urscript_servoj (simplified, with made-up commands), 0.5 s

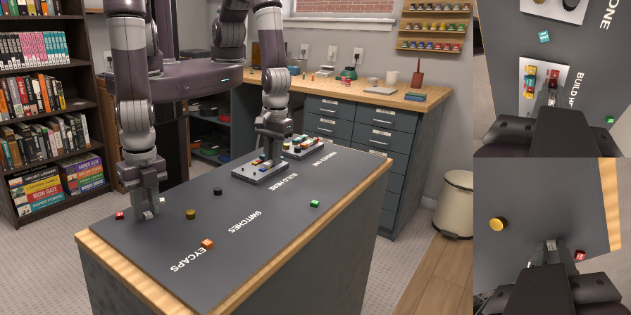R joints 37 37 39 94 -1 10 -23, 334 -394 870, 0 -1 -100, -21 -98 0, 27. L joints -30 42 29 86 0 22 120, 413 -15 896, 1 0 -100, 100 0 1, 17. Torso joints 799. Base. Camera 917 -755 1283, -60 69 -40, 75 66 1
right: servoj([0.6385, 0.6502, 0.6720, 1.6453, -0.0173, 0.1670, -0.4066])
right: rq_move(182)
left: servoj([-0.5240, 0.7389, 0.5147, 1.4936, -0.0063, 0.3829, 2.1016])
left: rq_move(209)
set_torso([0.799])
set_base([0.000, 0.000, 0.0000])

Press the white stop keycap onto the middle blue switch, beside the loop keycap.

right: servoj([0.6376, 0.6522, 0.6691, 1.6418, -0.0180, 0.1725, -0.4051])
left: servoj([-0.5242, 0.7620, 0.5181, 1.4787, -0.0094, 0.3735, 2.1061])
left: rq_move(255)
